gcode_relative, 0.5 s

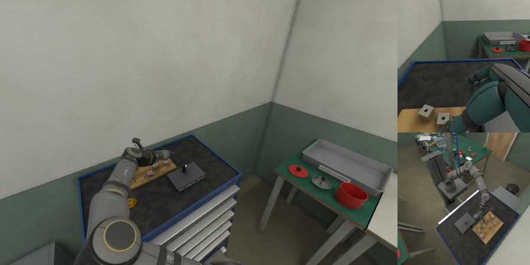R 589 -92 109, 65 -27 -71, -38 -92 0, 59, tips 13 -9 104, 13 87 104, 5 36 63. Base. Camera 13 108 606, 69 -49 -53, -58 -82 0

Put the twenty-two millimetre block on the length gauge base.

G91 G1 X19.1 Y-9.7 Z-16.2 A-0.1 B0.1 C-0.1 S24.9
M100 (thumb) 0.2 20.1 0.4
M100 (index) 0.0 -19.8 0.4
